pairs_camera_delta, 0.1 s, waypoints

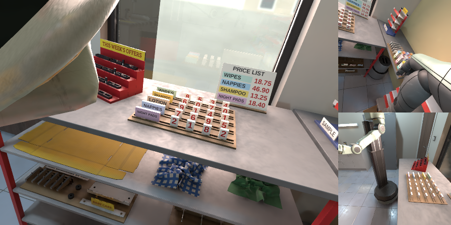R 162 122 42, -14 88 46, 82 -16 55, 81, tips 20 -13 147, 20 121 150, 8 53 90, -13 48 80. Base. Camera 1269, 14 -88 -46

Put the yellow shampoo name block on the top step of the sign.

position x=-4 y=+23 z=+13 thumb thumb_x=+0 thumb_y=+0 thumb_z=+0 index index_x=+0 index_y=+4 index_z=-2 middle middle_x=+0 middle_y=+0 middle_z=+0 ring ring_x=+0 ring_y=+0 ring_z=+1 | base forward=+0 left=+0 turn_left=+0.0
